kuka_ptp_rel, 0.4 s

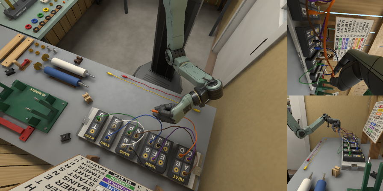R joints -50 21 101 -74 -97 -3, 566 210 191, 22 -84 -50, 97 14 18, 1, tips 19 42 149, 21 70 150, 8 53 82, -14 50 72. Torso joints 606. Base. Camera 789 249 852, -36 -19 -91, -50 86 2

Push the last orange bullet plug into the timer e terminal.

PTP_REL {A1 -0.10, A2 3.82, A3 -16.92, A4 -6.98, A5 6.84, A6 21.25}
GRIP(0.0)
SET_index({index_x 0.0, index_y -1.1, index_z 0.0})
SET_middle({middle_x 0.0, middle_y 0.0, middle_z -2.1})
SET_ring({ring_x 0.0, ring_y 1.2, ring_z -1.6})
